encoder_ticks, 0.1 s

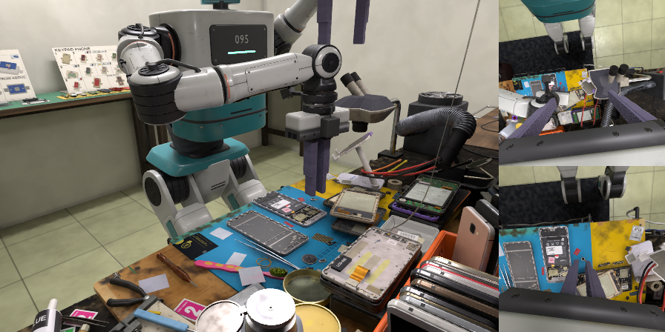R joints 76 26 -77 96 -103 98 -99, 464 -95 33, 1 -1 -100, 24 97 0, 16. L joints 134 11 -103 74 -48 99 -119, 430 31 328, 0 0 -100, 0 100 0, 128. Torso joints 253. Camera 843 -653 341, -67 65 -36, 70 71 -3
2916,2346,1173,3144,881,3166,925,16,3575,2176,870,2895,1507,3169,697,128,253

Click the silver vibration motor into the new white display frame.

2915,2347,1174,3143,882,3165,925,16,3613,2231,892,2939,1526,3207,708,128,253
